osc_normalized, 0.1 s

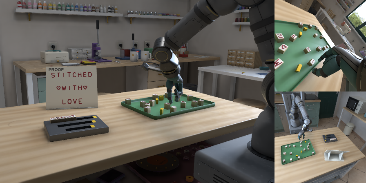R 446 24 59, 0 1 -100, 31 -95 -1, 16, tips 13 19 104, 13 60 106, 5 36 62. Base. Camera -278 658 307, 82 -53 -22, -54 -84 1

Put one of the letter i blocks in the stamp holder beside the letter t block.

[-0.001, -0.011, -0.004, 0.005, -0.007, -0.009, 0.59, 0.000, 0.000, 0.000, 0.000, 0.000, 0.000, 0.000, 0.000, 0.000, 0.000, 0.000, 0.000]
